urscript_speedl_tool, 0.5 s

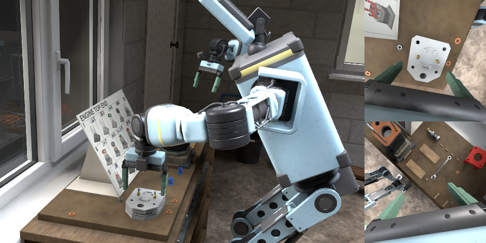R 135 396 1861, -26 93 -25, -70 0 71, 110. L -78 565 1113, 1 100 0, 98 -1 -20, 110. Base. Camera 665, 2 29 96, 100 -7 0

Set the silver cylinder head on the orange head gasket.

speedl(in_tool([-0.006, 0.003, -0.006, 0.00, -0.01, 0.01]), a=5) # right
rq_move(0) # right
speedl(in_tool([-0.004, 0.002, 0.025, 0.00, 0.02, 0.02]), a=5) # left
rq_move(0) # left
set_base([0.000, 0.000, 0.000])
